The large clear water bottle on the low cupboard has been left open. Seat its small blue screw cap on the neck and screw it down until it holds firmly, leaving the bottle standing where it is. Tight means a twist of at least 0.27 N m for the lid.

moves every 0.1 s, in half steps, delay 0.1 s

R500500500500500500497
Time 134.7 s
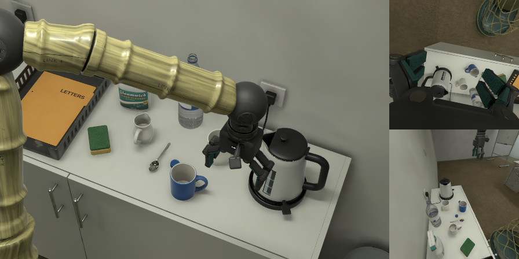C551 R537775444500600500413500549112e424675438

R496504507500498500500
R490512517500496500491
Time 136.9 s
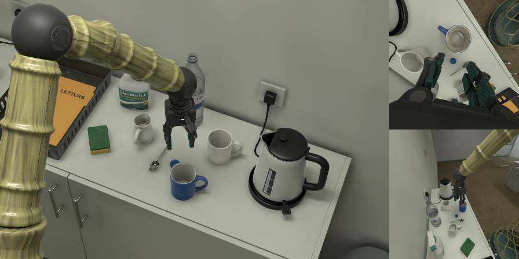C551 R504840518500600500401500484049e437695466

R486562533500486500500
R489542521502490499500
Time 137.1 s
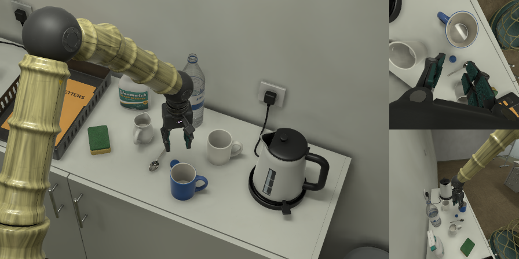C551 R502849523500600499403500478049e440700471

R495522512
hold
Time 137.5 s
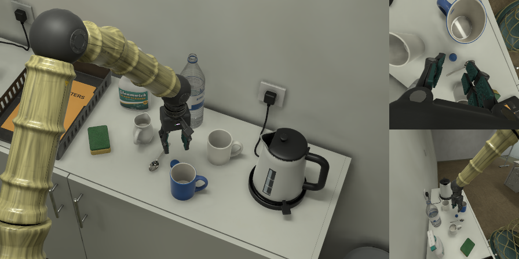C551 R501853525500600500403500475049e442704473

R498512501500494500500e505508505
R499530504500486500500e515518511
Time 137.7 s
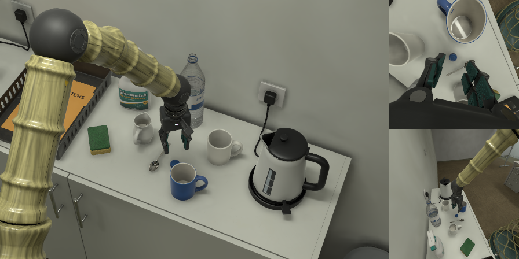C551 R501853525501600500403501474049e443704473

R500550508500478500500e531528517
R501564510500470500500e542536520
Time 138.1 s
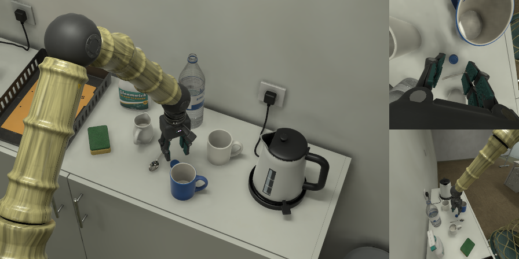C551 R501866527500600500410500456049e449710477

R499554504500474500500
R501536502502484499500
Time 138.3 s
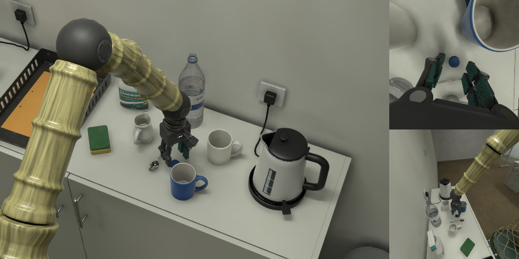C551 R501873528500600499416499446049e453715479

R498516501502492499500
hold
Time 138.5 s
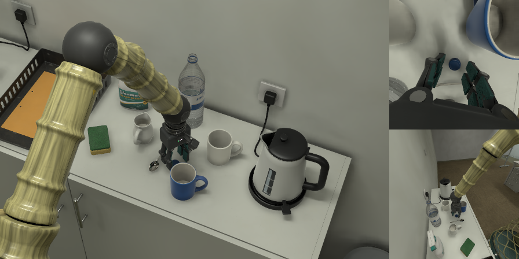C551 R501876528500600500418500442049e456718480

hold
hold
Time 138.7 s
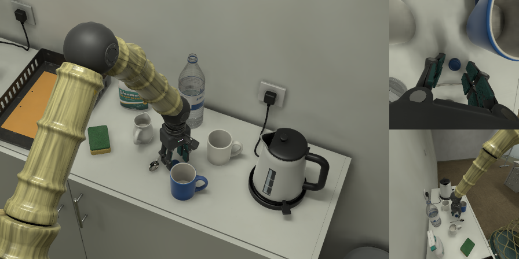C551 R501877528500600500419500442049e456718480

hold
R499502498
R501506498500500500494
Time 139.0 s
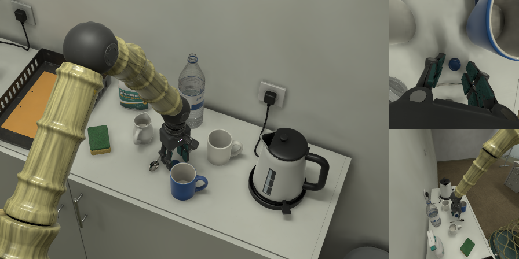C551 R501877528500600500419500442049e456718480

R501510498
R501512498500500500496
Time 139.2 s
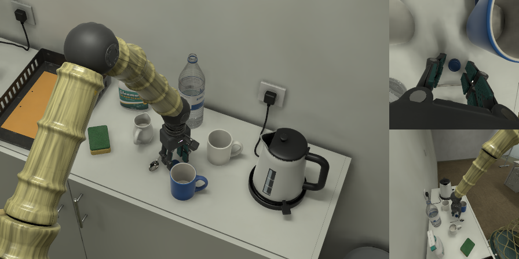C551 R501877528500600500419500442043e457718480

R501512498
R499508498
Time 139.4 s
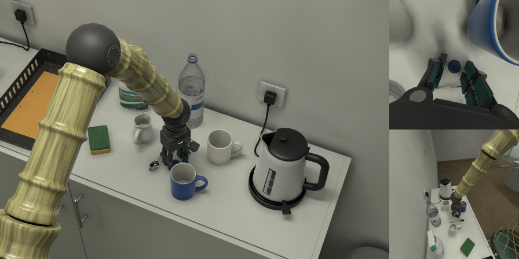C551 R501879527500600500419500442042e458719481

hold
hold
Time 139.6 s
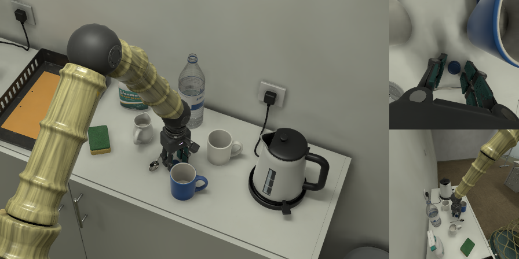C551 R501880527500600500419500442042e458720481

R500500500500500500460
R500500500500500500460
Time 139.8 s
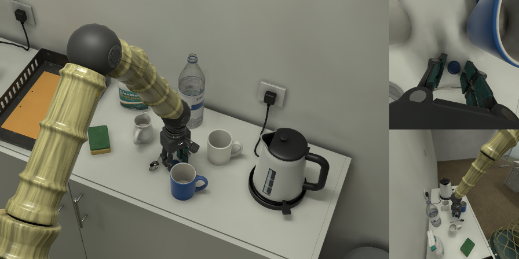C551 R501880527500600500419500442039e458720481

R500500500500500500470
hold
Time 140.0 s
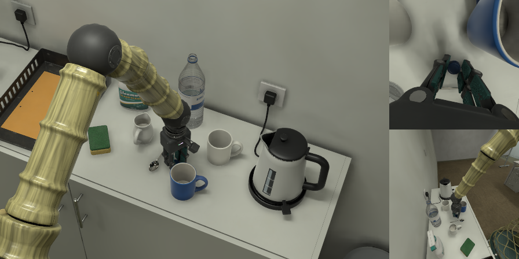C551 R501880527500600500419500442028e458720481

hold
hold
R500486500
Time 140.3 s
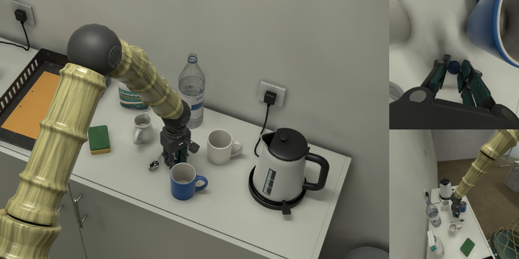C551 R501880527500600500419500442027e458720481

R500468500500496500500
R500446500500490500500
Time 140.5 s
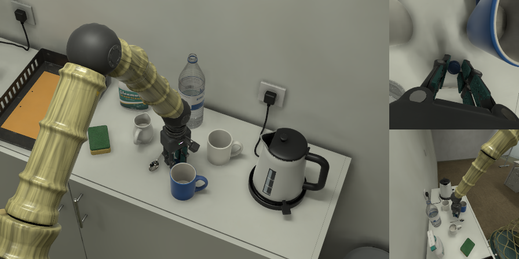C551 R501878527500600500419500441027e458719480

R499428502500482500500
R500414506500474500500e483448465
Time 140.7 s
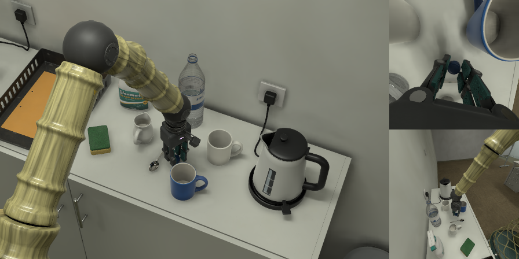C551 R501871527500600500422500437027e457715478

R502408508498470501500e482446461
R503406512498468501500e489448457
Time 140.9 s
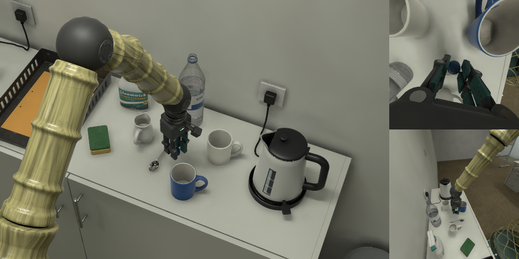C551 R501861528500600501429501429027e455709474

R502408514500464500500e494454454
R503408518500464500500e497458455
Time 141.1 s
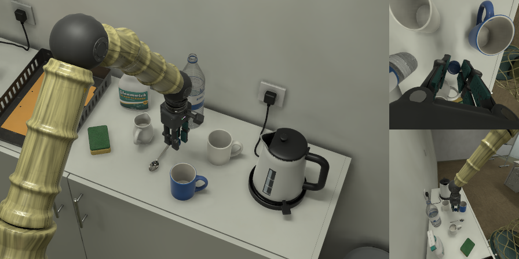C551 R502851529500600500439500421027e454703469

R504408522500466500500e500462459
R505410526501466502500e502466462
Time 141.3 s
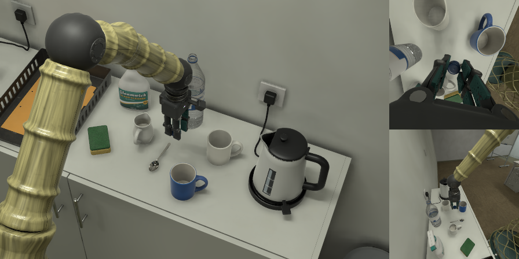C551 R502840531501600500451500413027e453698464

R505414526499464502500
R506414531500464500500
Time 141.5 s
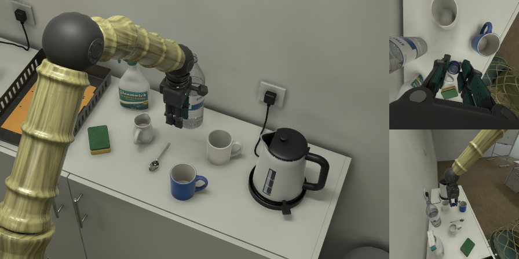C551 R502830534500600500463500407027e453694460

R507416535500466500500
R507418544500466500500
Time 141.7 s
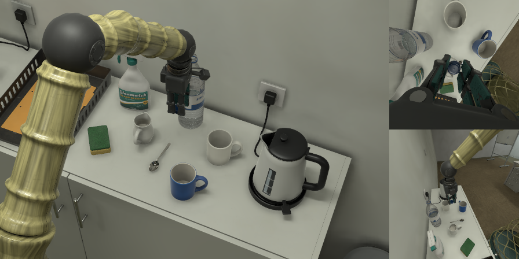C551 R503821538500600500476500403027e454692456

R509424551500466500500e514500492
R510434561500464500500e518510504
